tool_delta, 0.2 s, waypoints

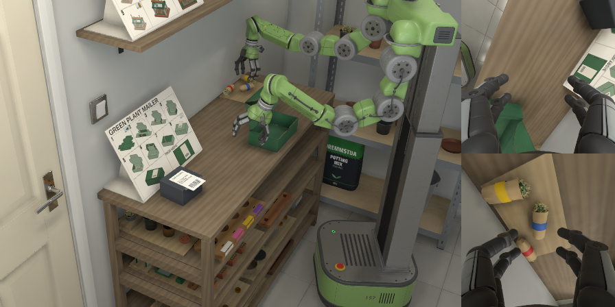R 107 1212 2570, -12 99 -12, 67 0 -74, 63, tips 18 -40 146, 18 39 146, -18 40 147, -18 -40 147. L 97 1165 1912, -37 93 8, -93 -37 -3, 96, tips 18 56 147, 18 -56 147, -18 -55 147, -18 56 146. Base. Camera 1306, 1 55 84, 100 -2 0

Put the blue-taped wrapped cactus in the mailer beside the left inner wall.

R500501499500500500501t500500500i500500500m500500500r500500500 L501499499500500500499t500500500i500500500m500499500r500500500
